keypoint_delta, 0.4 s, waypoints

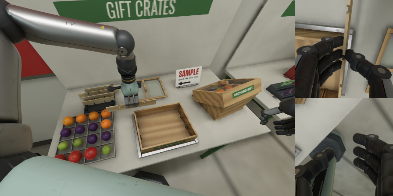R 489 406 203, 0 100 -1, 89 0 -45, 30, tips 0 -24 144, 23 23 146, 0 23 146, -23 23 146. L -83 468 355, -1 99 -11, -23 10 97, 0, tips 0 9 145, 23 -7 147, 0 -7 146, -23 -7 146. Base. Camera 609, 0 77 64, 100 0 0

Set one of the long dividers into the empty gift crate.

R500500500496500502504500498t500500500i500500500m500500500r500500500 L660509458498499494498498495t500486494i500509496m500508497r500508497 B500500500
